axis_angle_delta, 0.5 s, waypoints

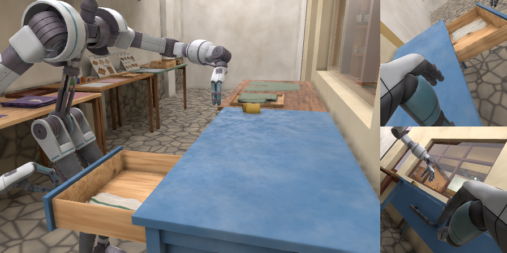R 142 -417 754, 54 53 -65, 45 47 76, 6, tips 21 45 153, 30 71 155, 6 72 154. L 610 303 958, 0 -1 -100, -16 99 -1, 110, tips 21 7 153, 30 -123 155, 6 -123 154. Base. Camera 929 -1255 1272, -27 92 -28, 96 28 -2

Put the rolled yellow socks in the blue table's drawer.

right position: 0.9 0.6 -1.0; rotation: 0.81 -0.15 -0.56 1.1; gripper: 0.6; thumb: 0.0 -0.1 0.0; middle: 0.0 0.0 0.0
left position: 8.1 17.4 -0.4; rotation: 0.53 -0.03 0.85 0.7; gripper: 11.0; thumb: 0.0 -0.1 0.0; index: 0.0 0.0 0.0; middle: 0.0 0.0 0.0
base: 0.0 0.0 0.0
